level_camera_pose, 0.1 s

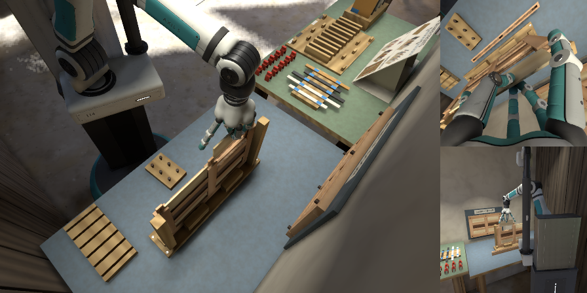R 65 598 426, 5 100 5, 74 0 -67, 3, tips 0 -9 147, 89 -29 146, 5 7 147, -7 8 148, -96 -31 142. Base. Camera 934, 4 85 53, 100 -5 0
R516650356505600505574500433003t500500500i500500500m500500500r500500500l500500500 B500500500

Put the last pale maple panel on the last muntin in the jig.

R517652356505600505574500433000t498515491m488483487r506493495
